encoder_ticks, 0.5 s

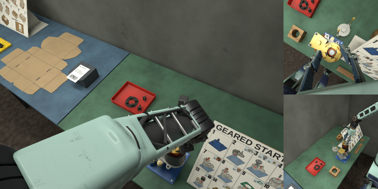R joints 54 9 42 127 16 38 -70, 428 -28 1085, 21 22 -95, 72 -70 0, 63. Torso joints 442. Base. Camera 163 -159 1719, 45 42 -79, 58 -81 -10
2665,2146,2525,3497,2224,2481,1247,63,442,0,0,2048

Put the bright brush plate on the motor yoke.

2656,2169,2518,3506,2210,2451,1257,53,442,0,0,2048
